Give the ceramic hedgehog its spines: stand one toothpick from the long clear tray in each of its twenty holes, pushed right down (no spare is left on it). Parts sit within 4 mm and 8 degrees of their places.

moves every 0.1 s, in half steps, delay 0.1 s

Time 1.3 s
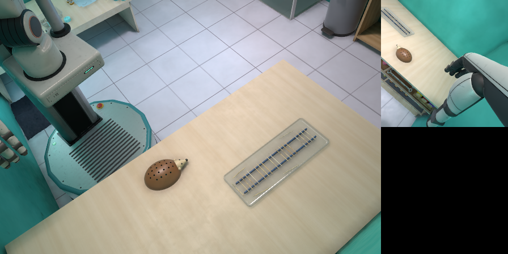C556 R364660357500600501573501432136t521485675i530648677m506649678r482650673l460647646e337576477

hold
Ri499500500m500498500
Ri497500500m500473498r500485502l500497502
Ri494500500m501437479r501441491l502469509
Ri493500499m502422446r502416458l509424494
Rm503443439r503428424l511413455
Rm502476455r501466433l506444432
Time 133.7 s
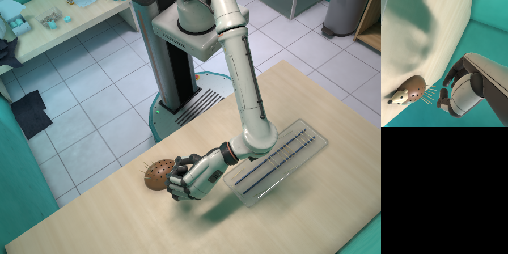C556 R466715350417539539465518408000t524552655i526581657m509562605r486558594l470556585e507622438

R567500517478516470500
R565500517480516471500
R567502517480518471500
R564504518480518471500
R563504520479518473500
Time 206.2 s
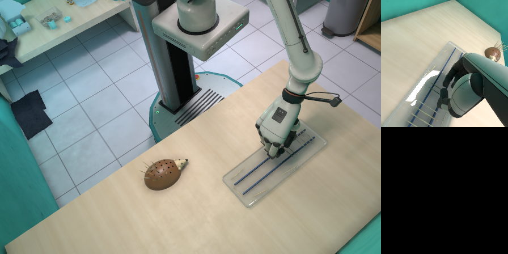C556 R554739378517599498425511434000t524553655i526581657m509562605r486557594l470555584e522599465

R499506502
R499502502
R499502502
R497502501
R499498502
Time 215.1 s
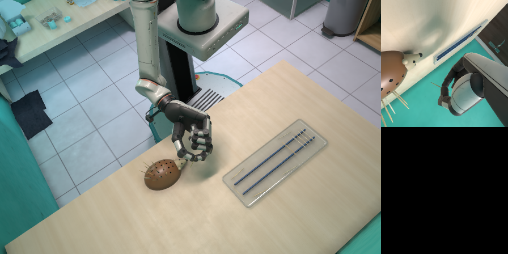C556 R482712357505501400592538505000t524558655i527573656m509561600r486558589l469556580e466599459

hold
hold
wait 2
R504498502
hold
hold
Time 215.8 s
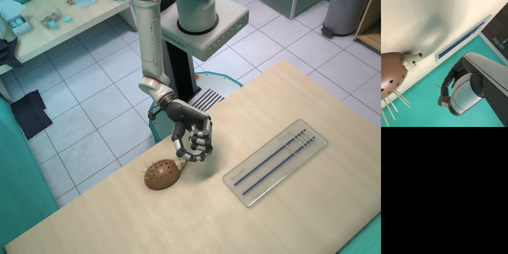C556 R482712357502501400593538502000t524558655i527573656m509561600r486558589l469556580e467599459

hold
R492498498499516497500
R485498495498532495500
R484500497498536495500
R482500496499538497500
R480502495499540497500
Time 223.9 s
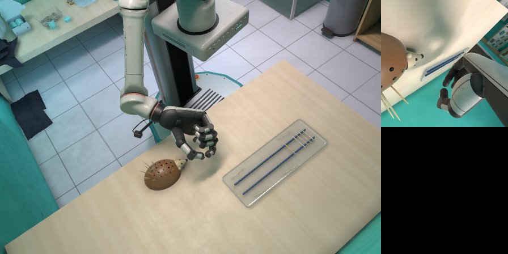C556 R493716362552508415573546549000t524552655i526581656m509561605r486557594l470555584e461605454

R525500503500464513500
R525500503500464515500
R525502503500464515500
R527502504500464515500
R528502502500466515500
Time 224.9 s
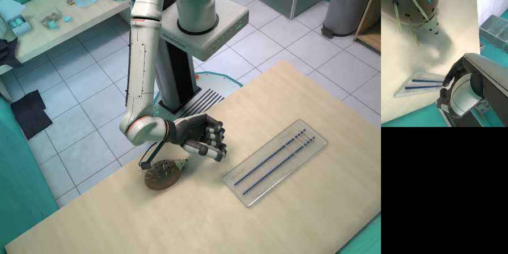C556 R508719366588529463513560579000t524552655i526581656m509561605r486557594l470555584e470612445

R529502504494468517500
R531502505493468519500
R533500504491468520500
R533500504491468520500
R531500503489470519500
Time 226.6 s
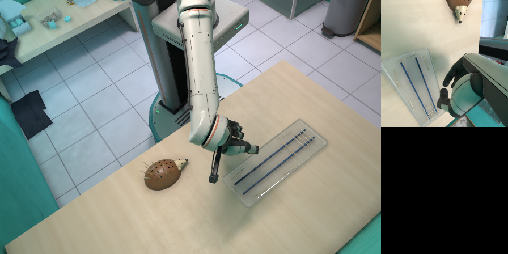C556 R526722370578561511443563553000t524552655i526581656m509561605r486557594l470555584e491612443

hold
R501498503497498501500
R514498504492488507500
R527500508489476515500
R535502510485470519500
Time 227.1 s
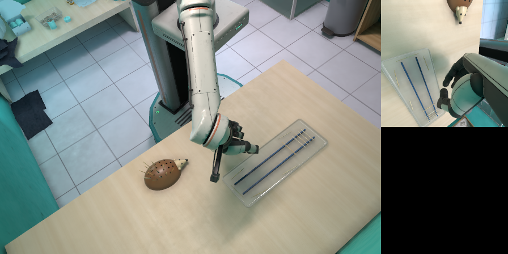C556 R526723370577563512440563549000t524552655i526581656m509561605r486557594l470555584e492611443

R533504509485470519500
R533502509483470518500
R535502510483472518500
R534502511481472518500
R533504511481472518500
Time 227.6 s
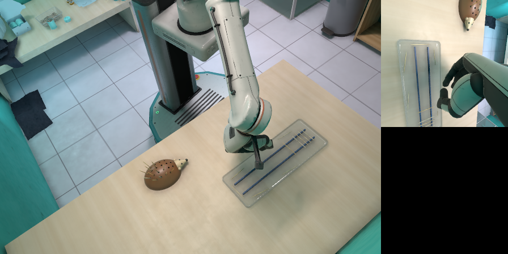C556 R535725373560577521420556520000t524552655i526581656m509561605r486557594l470555584e503608448

R533502511482472516500
R534504511480472515500
R534506511478472514500
R534508513478472514500
R532506512478474514500
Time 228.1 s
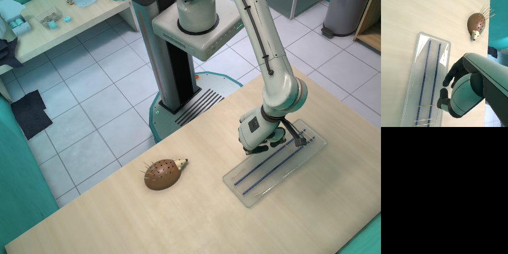C556 R543727375541589520411544487000t524552655i526581656m509561605r486557594l470555584e511603455

R534506513478472514500
R534508513479472512500
R531510514479474512500
R531512514477472512500
R531514514477472512500
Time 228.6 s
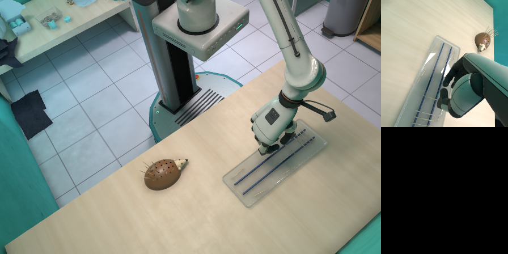C556 R551730377526596511415528456000t524552655i526581656m509561605r486557594l470555584e518599463

R528522515478474510500
R525526513481476509500
R514516508488486503500
R505504504496496500500
R497498501
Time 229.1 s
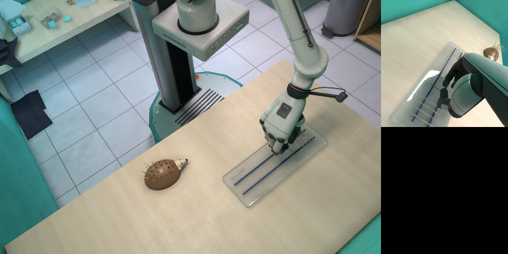C556 R557736380516599499426511434000t524552655i526581656m509561605r486557594l470555584e523598467

hold
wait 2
R498498499
R496500498
hold
hold
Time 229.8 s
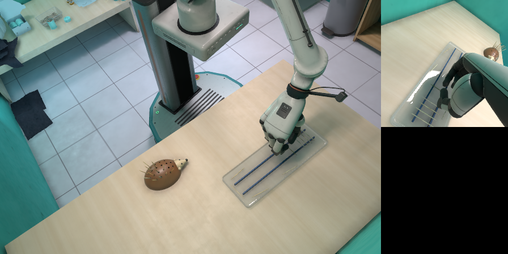C556 R557736379517599498425511434000t524552655i526581656m509561605r486557594l470555584e523598467

hold
R499504502
R500510504
R500514504
R498514504
R497510501
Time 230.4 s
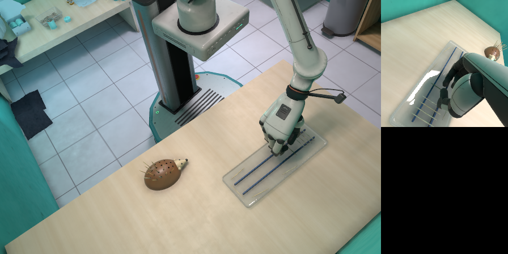C556 R557738380517599498426511434000t524552655i526581656m509561605r486557594l470555584e524599466

R497506501
R499502502
R499504502t500503500i500498500
Rt500505500i500495500
hold
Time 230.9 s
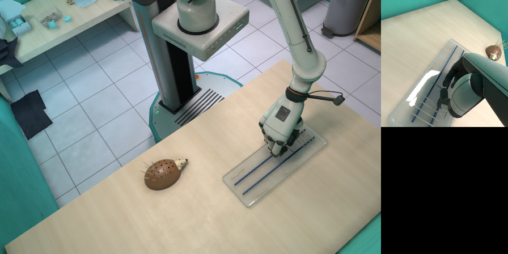C556 R557740380517599498425511434000t524553655i526581657m509561605r486557594l470555584e524600465

Rt500504500i500495500
R499500502t500499500i500499500
Rt501505497i501494497m500501499r500500498l500500499
Rt501509495i502490494m500500496r500500496l500501497
Rm500500495r500500496l501500496
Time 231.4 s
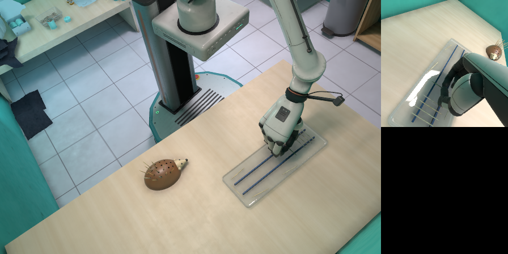C556 R557741380517599498425511434000t524557654i526576657m509561605r486557593l470555584e524600465

Rt501505498i501495498m500500495r500500496l501501496
R497494501t500502500i500499500m500500496r500501496l501501497
R498488499t500503499i500499500m500501498
R501482498i500498499r500501499
R504478495t501504498i501497499m500500501l500500501
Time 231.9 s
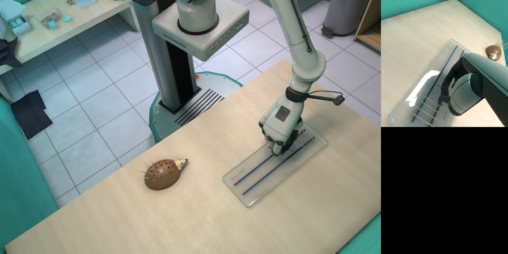C556 R557740380517599498425511434000t525559654i527574656m509562598r486557587l470557579e524600466

R507476490t500503498i500498499
R508476488t500503499m500500502r500500501
R505484494l501499501
Rr500500501
hold
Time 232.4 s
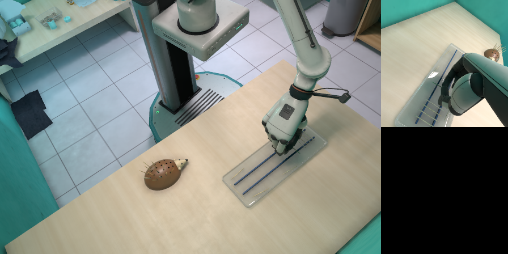C556 R559735378516599498425511434000t524559654i527574656m509562599r486558588l470557580e523599466

Rm500500501l500500501
R496496500500502500500r500500501
R485482495508512497500
R473470492516522494500
R467470491521528492500
R464476492522530490500
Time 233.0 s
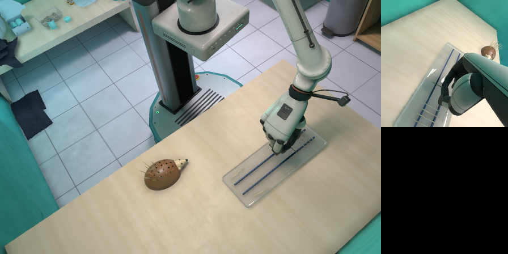C556 R556731377518598502420516442000t524559654i527574656m509562600r486557589l469556581e522598466

R464482492522530490500
R464484492522530490500
R464484492522528490500
R462484491522530490500
R461488493520530489500
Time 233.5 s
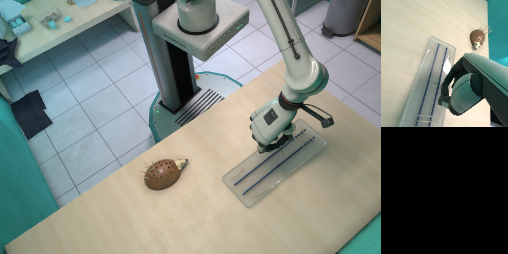C556 R547726375530594515410533472000t524559654i527574656m509562600r486558589l469556581e516601459

R463488494521528488500
R463488494521528488500
R461488493519530487500
R460490495517530486500
R462490496518528484500
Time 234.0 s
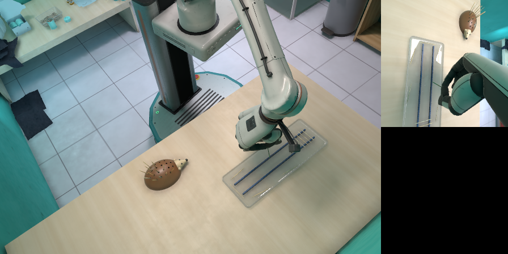C556 R538723373545587521411545505000t524559654i527574656m509562600r486558589l469556581e509605452

R462490496518528484500
R462492496518530484500
R461492498516530483500
R463492499515530483500
R463490499515530483500
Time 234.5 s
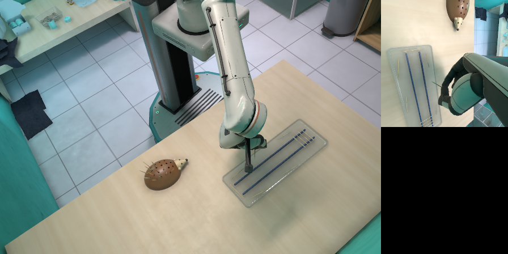C556 R529720372563575519425554538000t524559654i527574656m509562600r486558589l469556581e499609446

R463492499515530483500
R463494499513530482500
R462494500511530481500
R462492500511530481500
R464492501511530481500
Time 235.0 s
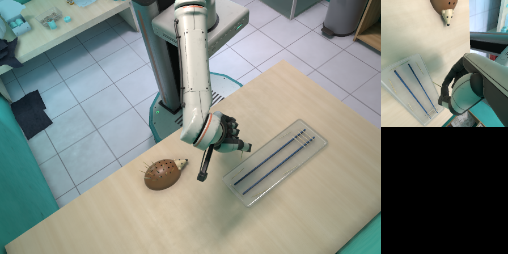C556 R520718370579562506449558564000t524559654i527574656m509562600r486558589l469556581e488611443

R464494501511532481500
R465494504508530482500
R465492504507530481500
R466492502507532481500
R466494502507532481500
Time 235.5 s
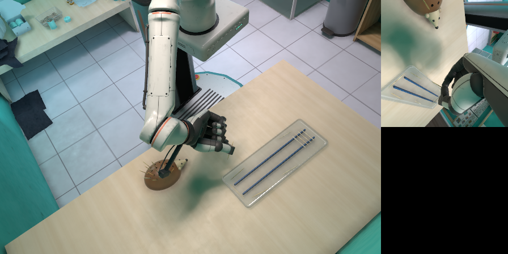C556 R511715369587547487481558579000t524559654i527574656m509562600r486558589l469556581e478611444

R468494503505532480500
R468496503504534482500
R470494504503532484500
R470494504501532483500
R470494504501534483500
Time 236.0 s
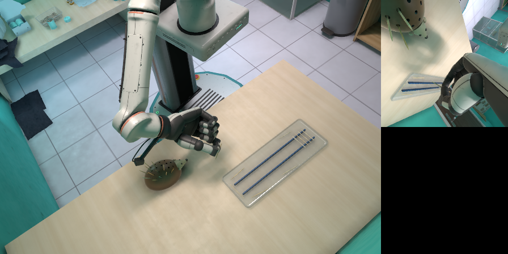C556 R503713367586533461516554582000t524559654i527574656m509562600r486558589l469556581e468609448

R470496504501534483500
R472496505500534485500
R472496503500534485500
R474496504499534484500
R472496503498534486500
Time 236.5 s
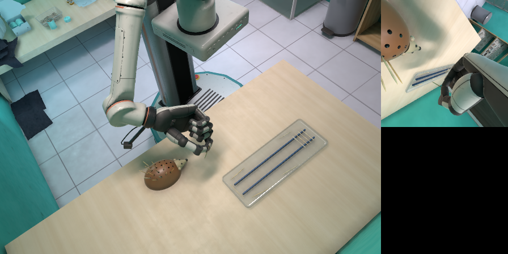C556 R494712366573521435551548572000t524559654i527574656m509562600r486558589l469556581e462605453

R472496503497536488500
R475496502497536488500
R477496503497534488500
R477498503496534489500
R475498502496536489500
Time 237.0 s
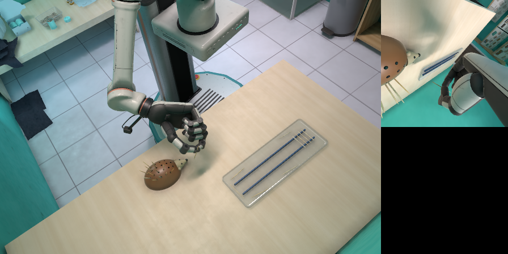C556 R485711365549511414577541549000t524559654i527574656m509562600r486558589l469556581e459602459

R476498500496538489500
R477498498497538492500
R478500499497536492500
R480500500497534492500
R488500501497522497500
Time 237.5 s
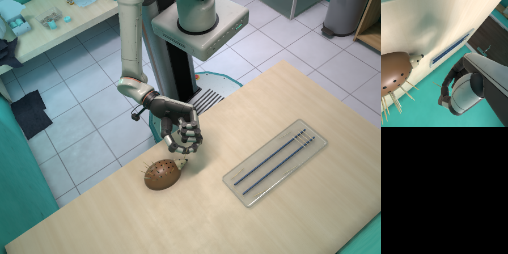C556 R476710363518505402592534518000t524559654i527574656m509562600r486558590l469556581e459599462

hold
R502498501
hold
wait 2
R504498502
R505498503
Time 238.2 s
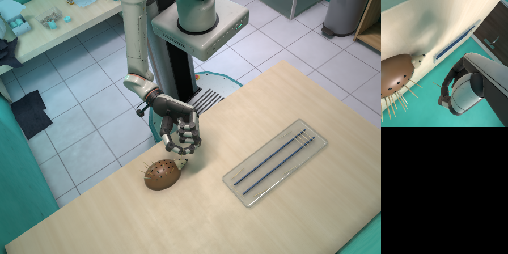C556 R474710363508503400594533509000t524559654i527574656m509562600r486558589l469556581e460598462

hold
hold
hold
R490500498497516497500
R480502495496532494500
R478506496496536494500
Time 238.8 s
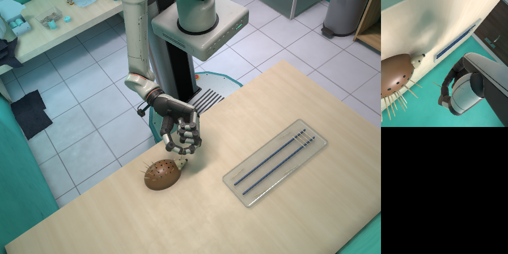C556 R473710362504503400595532504000t524559654i527574656m509562600r486558590l469556581e461598462

R475508497495538496500
R473518496497536497500
R478524496496530498500
R486518498498518499500
R495506502
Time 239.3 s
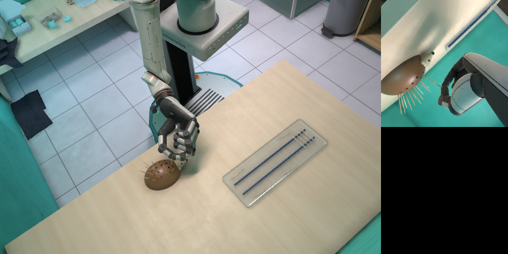C556 R465714361472500404592528473000t524559654i527574656m509562600r486558590l469556581e464600458

hold
hold
hold
R500502500500502500500
R499506502
